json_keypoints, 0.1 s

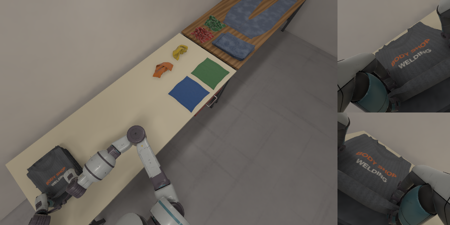R 710 92 891, 9 0 -100, 100 0 9, 6, tips 23 47 152, 30 73 154, 5 74 154. L 708 280 891, 9 0 -100, -100 0 -9, 4, tips 22 -48 151, 30 -72 154, 6 -74 154. Base. Camera 190 -249 2178, 28 -33 -90, -73 -68 2
{"right": {"points": [698.7, 91.5, 1010.1, 696.6, 91.6, 889.4, 722.4, 91.5, 891.7], "thumb": [22.9, 47.0, 151.9], "index": [29.7, 72.8, 153.8], "middle": [5.4, 73.9, 153.9]}, "left": {"points": [697.6, 279.8, 1010.9, 696.2, 279.9, 890.3, 720.4, 279.9, 892.4], "thumb": [22.0, -48.3, 151.2], "index": [30.1, -71.6, 153.8], "middle": [5.9, -74.4, 153.6]}, "base": [0.0, 0.0, 0.000]}

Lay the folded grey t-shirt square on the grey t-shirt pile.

{"right": {"points": [687.4, 90.5, 1008.5, 693.6, 90.6, 888.2, 713.4, 90.5, 890.9], "thumb": [22.9, 52.5, 150.1], "index": [29.6, 67.4, 152.1], "middle": [6.0, 71.2, 153.3]}, "left": {"points": [685.9, 277.7, 1010.4, 691.5, 278.3, 890.1, 711.3, 278.3, 892.7], "thumb": [22.0, -54.0, 149.3], "index": [29.9, -66.1, 152.0], "middle": [6.0, -72.4, 152.9]}, "base": [0.2, -0.1, 0.000]}
